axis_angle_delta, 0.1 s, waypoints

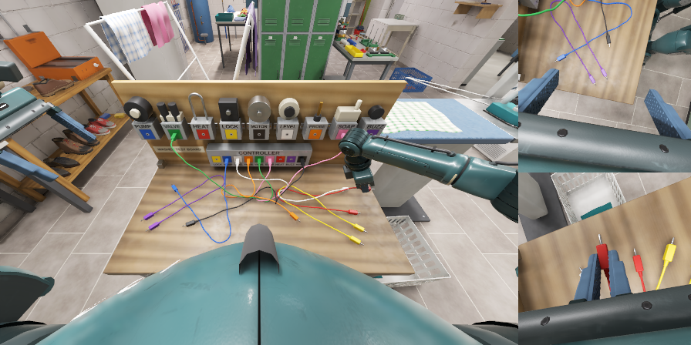R 461 -360 98, -7 -50 -86, -99 14 0, 12. L 379 402 326, 1 -43 -90, -100 -1 -1, 110. Base. Head 0 49. Camera 108 0 576, 66 0 -75, 0 -100 0

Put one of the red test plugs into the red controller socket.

right position: 0.2 0.4 4.5; rotation: -0.12 0.54 -0.83 1.0; gripper: 0.0
left position: 0.0 0.0 0.0; rotation: -0.14 -0.38 0.91 0.4; gripper: 10.9
base: 0.0 0.0 0.0
head: 0.4 -0.3
